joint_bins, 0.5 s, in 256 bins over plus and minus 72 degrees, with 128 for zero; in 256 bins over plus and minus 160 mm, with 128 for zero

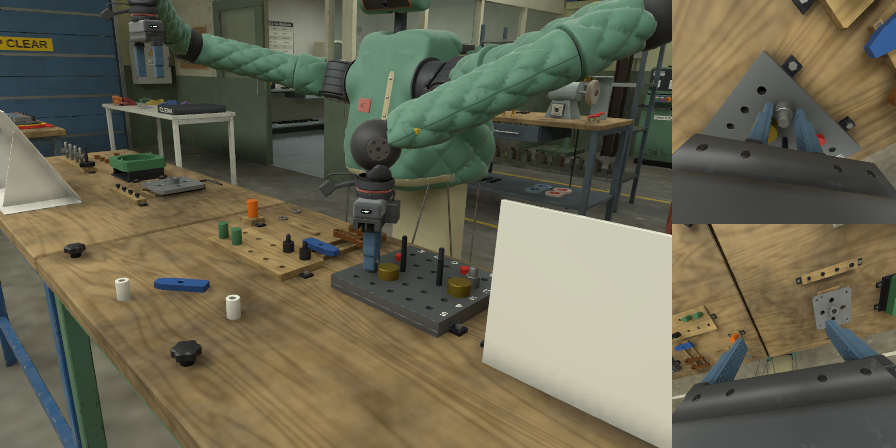R joints 107 48 -85 104 -75 104 -122, 737 -228 363, 0 0 -100, 0 -100 0, 110. L joints -41 112 23 118 96 -64 -18, 627 487 48, 0 0 -100, -84 -55 0, 30. Torso joints 663. Base. Camera 1212 1075 382, -61 -73 -31, -77 64 1

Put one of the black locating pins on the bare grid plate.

128 128 128 128 128 128 128 255 130 137 137 130 138 123 135 83 128 128 128 128
